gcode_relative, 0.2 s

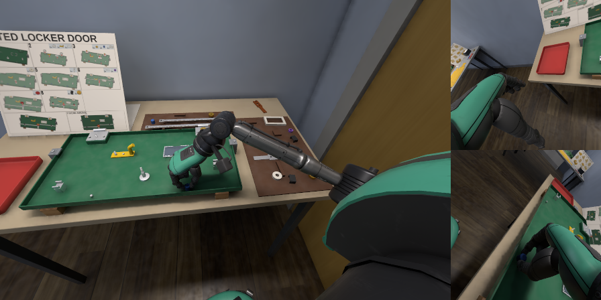R 427 -116 47, 0 -1 -100, 29 96 -1, 3, tips 16 34 124, 16 58 125, 7 45 63, -10 42 56, -22 42 51. L 398 399 260, 1 -1 -100, -94 -34 -1, 96, tips 15 12 123, 21 -106 124, 4 -106 125, -13 -107 122, -28 -104 102. Base. Head -30 40. Camera 117 -42 498, 60 -38 -70, -49 -87 5

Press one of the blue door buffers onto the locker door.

T1 G91 G1 X-0.7 Y-0.9 Z0.9 A-0.4 B0.2 C0.0 S0.0
T1 M100 (thumb) -1.1 -18.3 6.6
T1 M100 (index) -1.8 17.4 7.5
T1 M100 (ring) -0.1 1.2 0.2
